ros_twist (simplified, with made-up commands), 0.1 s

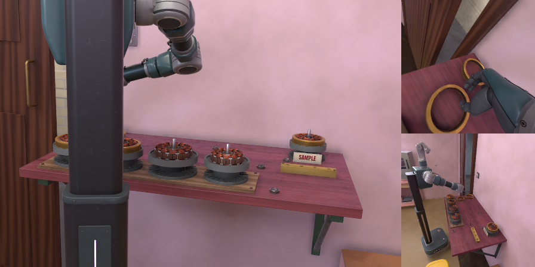R 601 50 77, -1 0 -100, 99 12 -1, 31, tips 15 23 125, 24 69 125, 6 69 125, -10 40 66, -21 39 60. Base. Camera -1071 -97 478, 96 -14 -24, -13 -99 4

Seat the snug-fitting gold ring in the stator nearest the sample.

twist: {linear: {x: 0.067, y: 0.029, z: -0.048}, angular: {x: 0.00, y: -0.06, z: -0.08}}
gripper: {position: 0.024}
thumb: {thumb_x: 0.002, thumb_y: 0.045, thumb_z: -0.013}
index: {index_x: 0.000, index_y: -0.009, index_z: -0.011}
middle: {middle_x: 0.000, middle_y: -0.006, middle_z: -0.013}
ring: {ring_x: -0.010, ring_y: 0.000, ring_z: -0.012}
little: {little_x: 0.000, little_y: 0.000, little_z: 0.000}
cmd_vel: {linear: {x: 0.000, y: 0.000}, angular: {z: 0.00}}
